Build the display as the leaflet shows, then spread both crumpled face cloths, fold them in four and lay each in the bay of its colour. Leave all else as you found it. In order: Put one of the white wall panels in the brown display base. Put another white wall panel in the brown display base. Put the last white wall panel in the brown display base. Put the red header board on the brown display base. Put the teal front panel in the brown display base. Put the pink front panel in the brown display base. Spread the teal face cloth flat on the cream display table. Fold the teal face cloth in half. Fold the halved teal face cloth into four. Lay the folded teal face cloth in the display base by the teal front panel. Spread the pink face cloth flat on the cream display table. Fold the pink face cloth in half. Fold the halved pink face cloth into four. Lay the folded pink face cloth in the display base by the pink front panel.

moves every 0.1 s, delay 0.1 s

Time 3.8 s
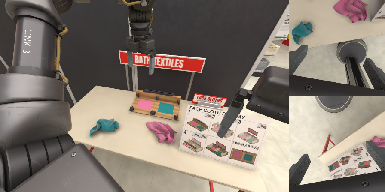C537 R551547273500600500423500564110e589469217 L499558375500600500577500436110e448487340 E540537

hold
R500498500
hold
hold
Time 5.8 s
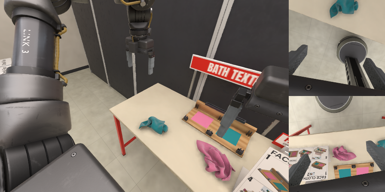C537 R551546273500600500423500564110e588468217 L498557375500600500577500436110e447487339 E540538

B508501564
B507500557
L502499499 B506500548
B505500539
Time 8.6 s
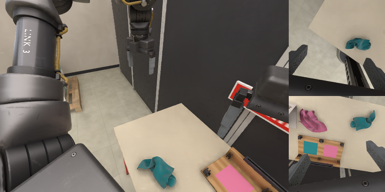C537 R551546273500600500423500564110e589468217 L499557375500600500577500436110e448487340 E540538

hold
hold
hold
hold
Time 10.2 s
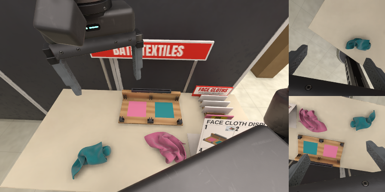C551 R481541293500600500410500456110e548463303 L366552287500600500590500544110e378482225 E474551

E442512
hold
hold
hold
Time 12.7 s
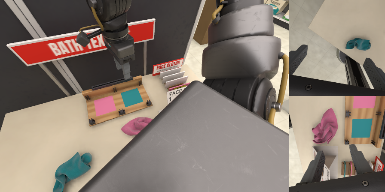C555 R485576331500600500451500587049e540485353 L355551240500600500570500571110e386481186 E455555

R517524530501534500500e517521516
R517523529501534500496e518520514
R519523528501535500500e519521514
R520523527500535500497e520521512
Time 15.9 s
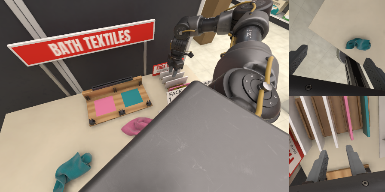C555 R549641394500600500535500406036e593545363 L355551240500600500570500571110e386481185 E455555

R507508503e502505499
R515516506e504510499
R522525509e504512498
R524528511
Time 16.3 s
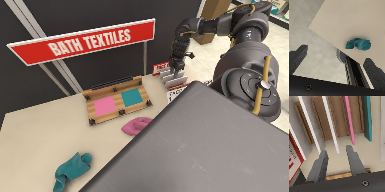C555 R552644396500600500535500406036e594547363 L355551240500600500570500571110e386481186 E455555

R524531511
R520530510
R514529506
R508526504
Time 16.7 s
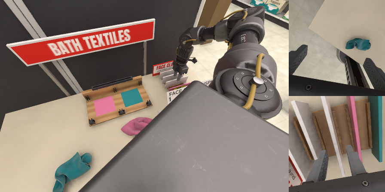C555 R560656400500600499535499406036e593550363 L355551240500600500570500571110e386481185 E455555

R503523502
R502520501
R500513500
R500505499
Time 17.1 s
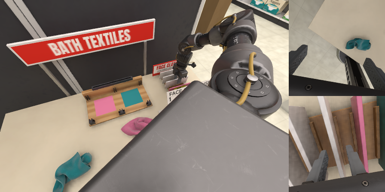C555 R563666401500600500535500406036e590554365 L355551240500600500570500571110e386481185 E455555

hold
hold
hold
R500499500500500500464
hold
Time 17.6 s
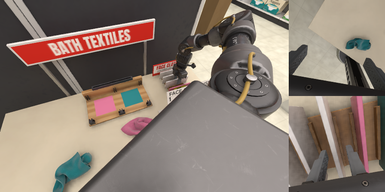C555 R563667401500600500535500406036e589555365 L355551240500600500570500571110e386481186 E455555

R500500500
hold
hold
hold
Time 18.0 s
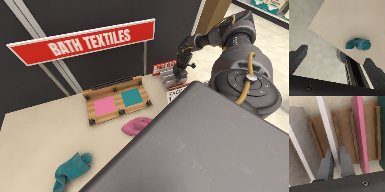C555 R563667401500600500535500406008e589555365 L355551240500600500570500571110e386481185 E455555

hold
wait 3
R500485500
R500470500
R500455500
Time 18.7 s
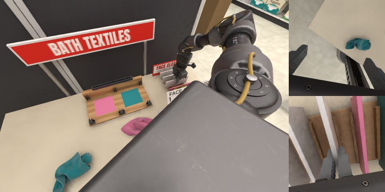C555 R563665401500600500535500406007e590554364 L355551240500600500570500571110e386481185 E455555

R498449498
R491447494500497499500
R480451489500493499500
R464464481499487499500
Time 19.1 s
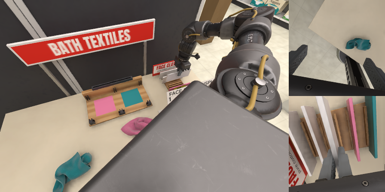C555 R561646400500600500536501407007e598549360 L355551240500600500570500571110e386481186 E455555

R450480474499482500500
R441493469499479500500
R439499467500478500500
R438501467499478500500e457494521
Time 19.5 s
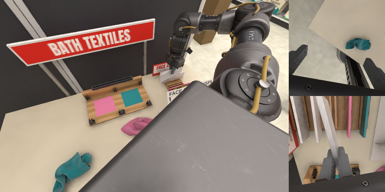C555 R544636391500600500556500417007e593546363 L355551240500600500570500571110e386481185 E455555

R438501466499478500500e450494521
R438500467499478500500e447494520
R439501467500478501500e445497516
R439501467500478501500e440496513
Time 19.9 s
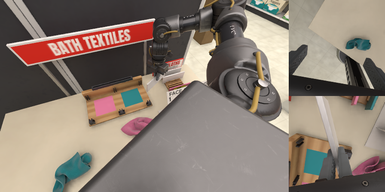C555 R519636377501600500579499438007e573544371 L355551240500600500570500571110e386481185 E455555

R439501466500478500500
R438501466500478500500
R438501466500478500500
R440501467499478500500
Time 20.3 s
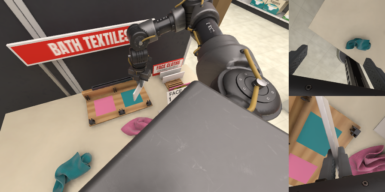C555 R497637365501600501592500462007e547543376 L355551240500600500570500571110e386481185 E455555

R439500467499478501500
R439500467500478501500e435499486
R439500467500478501500e433497479
R440501467500479500500
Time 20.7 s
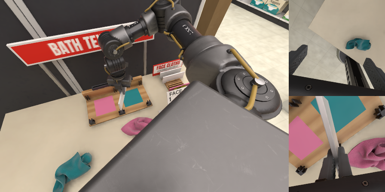C555 R469637350500600500600500496007e520544372 L355551240500600500570500571110e386481185 E455555

R439502468500479500500
R437504474500481501500
R435505482500483501500
R435510496500489501500
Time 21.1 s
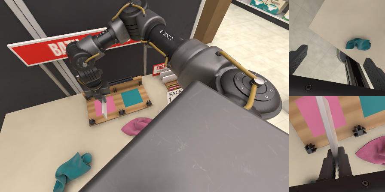C555 R447639339501600500598499522007e494545360 L355552240500600500570500571110e386481185 E455555

R437513507501493501500
R449513513
R463509513
R480505509
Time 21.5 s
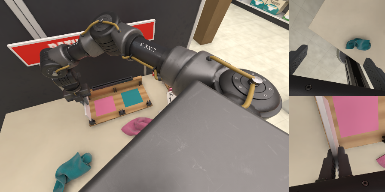C555 R420643338501600500593500536007e475549344 L355552240500600500570500571110e386481185 E455555

hold
hold
hold
hold
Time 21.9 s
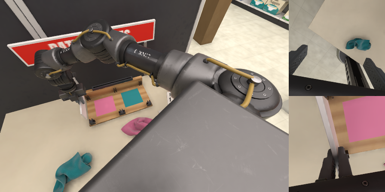C555 R414645340500600500593500536007e471551339 L355552240500600500570500571110e386481185 E455555

R500500501
R500501502
R499508508
R498516514499500500500
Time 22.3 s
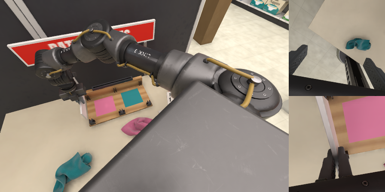C555 R414645341500600500593500536007e471552339 L355552240500600500570500571110e386481185 E455555

R498522515
R497523511500500500500
R498515506
hold
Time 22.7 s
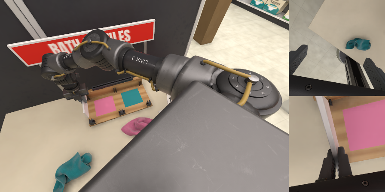C555 R414653346500600499593500536007e469558335 L355551240500600500570500571110e386481185 E455555

hold
hold
hold
hold
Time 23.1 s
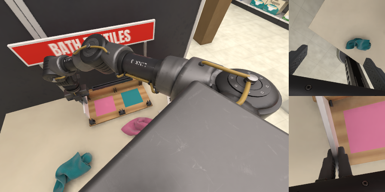C555 R413654346500600500593500536007e468560334 L355551240500600500570500571110e386481186 E455555

R500500501
R500502501
R500505501
R500507501
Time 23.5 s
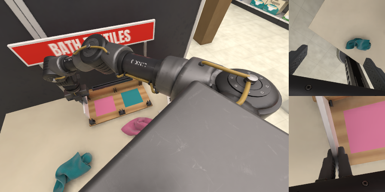C555 R413655346500600500593500536007e468560334 L355551240500600500570500571110e386481186 E455555

R500507501
R500506501
R500506501
R500506501
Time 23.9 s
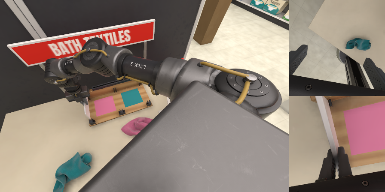C555 R413657346500600500593500536007e468562333 L355551240500600500570500571110e386481185 E455555

R500506501
R500506501
R500506501
R500506501
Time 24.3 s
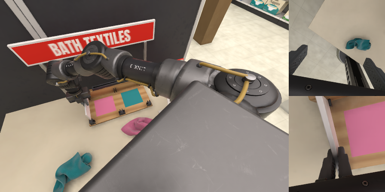C555 R413660346500600500593500536007e467564332 L355551240500600500570500571110e386481185 E455555

R500506501
R500506501
R500506501
R500507501
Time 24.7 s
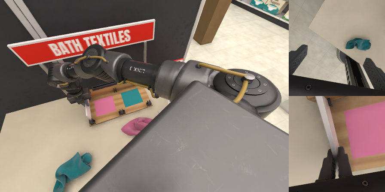C555 R413662346500600500593500536007e467566330 L355551240500600500570500571110e386481186 E455555

R500507501
R500506501
R499505501
R500506501e498506497
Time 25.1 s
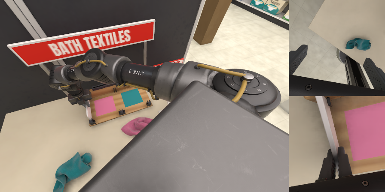C555 R413665346500600500593500536007e467568329 L355551240500600500570500571110e386481186 E455555

R500507501e498506497
R500507501e499505497
R500504501e498504496
R500500501
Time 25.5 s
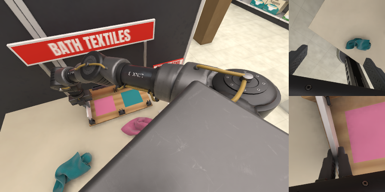C555 R413666346500600500593500536007e466569327 L355551240500600500570500571110e386481186 E455555

hold
hold
hold
hold
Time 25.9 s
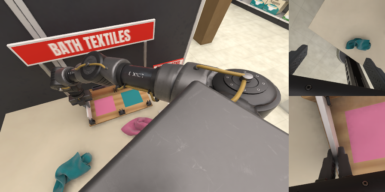C555 R413666346500600500593500536007e466570327 L355551240500600500570500571110e386481185 E455555

hold
R500500501500500500527
hold
hold
hold
